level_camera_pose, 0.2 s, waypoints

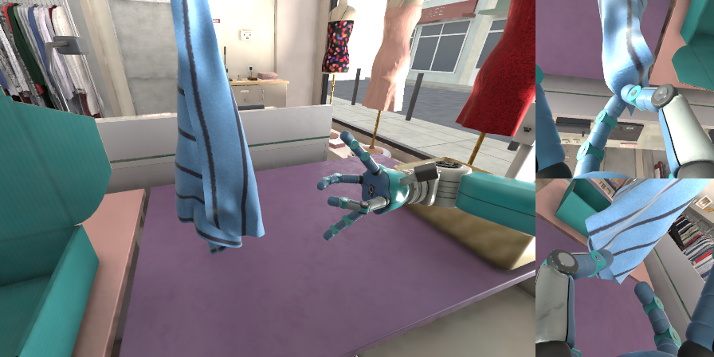R 102 201 327, -99 -1 -15, -15 -1 99, 32, tips 0 -23 123, 96 0 109, 0 22 123, -94 0 110. L -91 -111 309, -8 98 20, -32 16 -93, 0, tips 0 5 122, 92 0 112, 0 -7 122, -92 0 112. Base. Head -12 28. Camera 1204, 0 47 88, 100 0 0
R525550332401499485485499599032t500500500i500500500m500500500r500500500 L477472327492598520468516407000t500500500i500500500m500500500r500500500 B500500500 E500500

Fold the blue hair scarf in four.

Ri501500500r497500498 Lt500493495m500510494r501500500 E501500
